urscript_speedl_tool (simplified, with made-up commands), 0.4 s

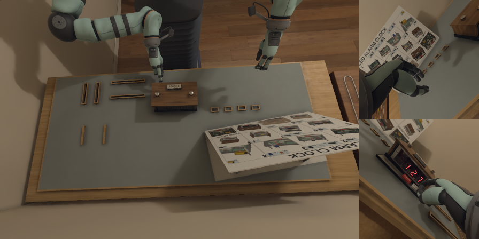R -119 650 383, 1 96 -26, 1 -26 -96, 0, tips 28 65 79, 24 92 102, 4 33 54. L 259 546 360, 0 100 0, 4 0 100, 21, tips 13 -22 105, 20 -56 106, 5 -56 105. Base. Camera 682, -5 96 26, 100 5 0

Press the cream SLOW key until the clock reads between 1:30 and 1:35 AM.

right: speedl(in_tool([-0.011, -0.001, 0.000, 0.00, 0.00, 0.00]), a=5)
right: rq_move(255)
right: set_thumb([0.000, 0.000, 0.000])
right: set_index([0.000, 0.000, 0.000])
right: set_middle([0.000, 0.000, 0.000])
left: speedl(in_tool([0.000, 0.000, 0.000, 0.00, 0.00, 0.00]), a=5)
left: rq_move(188)
left: set_thumb([0.000, 0.000, 0.000])
left: set_index([0.000, 0.000, 0.000])
left: set_middle([0.000, 0.000, 0.000])
set_base([0.000, 0.000, 0.000])
